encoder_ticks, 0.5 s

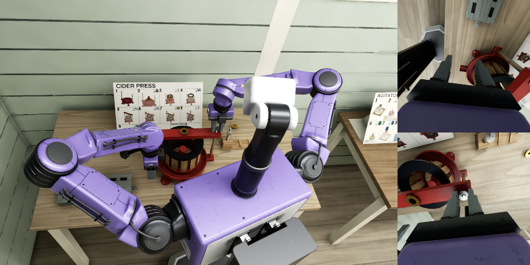R joints 127 46 56 120 84 88 57, 423 -158 284, 0 0 -100, -32 -95 0, 23. L joints 138 40 42 133 -51 -69 -19, 362 149 241, 0 0 -100, 95 -33 0, 54. Torso joints 801. Base. Camera -198 320 1198, 53 -34 -78, -43 -90 9
3496,2570,2691,3413,3005,3047,2696,23,3617,2501,2522,3557,1468,1267,1837,54,801,0,0,2048

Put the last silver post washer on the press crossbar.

3474,2567,2682,3415,2991,3023,2713,0,3617,2501,2522,3557,1468,1266,1837,54,801,0,0,2048
